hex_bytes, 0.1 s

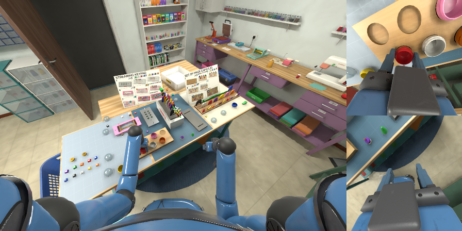R 226 664 324, 0 91 41, 100 0 1, 63. L -211 769 357, 0 100 -1, 100 0 -1, 49. Base. Head 0 49. Camera 1630, 0 75 66, 100 0 0

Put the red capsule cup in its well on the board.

80080080080080080054D805801802800800800545800800800800800
